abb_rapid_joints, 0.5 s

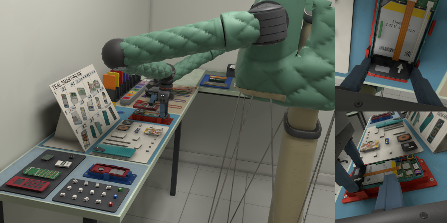R joints 41 63 -78 106 146 -41 76, 594 -211 62, -1 94 -34, 100 1 0, 0. L joints 76 12 -112 110 67 -73 105, 510 -146 44, 0 0 -100, 1 -100 0, 69. Torso joints 831. Base. Camera 93 1714 723, 20 -92 -33, -97 -23 7
T_ROB_R: MoveAbsJ [41.0,63.1,-77.5,105.5,146.1,-40.5,76.0], vmax, fine, tool0;
T_ROB_R: g_MoveTo 0.0;
T_ROB_L: MoveAbsJ [75.9,12.2,-111.6,110.4,67.1,-72.8,105.2], vmax, fine, tool0;
T_ROB_L: g_MoveTo 68.6;
Set_torso [830.9];
Set_base [0.0,0.0,0.0];

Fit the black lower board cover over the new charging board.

T_ROB_R: MoveAbsJ [41.1,63.3,-77.6,106.0,146.0,-40.3,76.1], vmax, fine, tool0;
T_ROB_L: MoveAbsJ [75.9,12.1,-111.7,110.5,67.1,-73.1,105.4], vmax, fine, tool0;
T_ROB_L: g_MoveTo 83.6;
Set_base [0.1,-0.1,0.0];
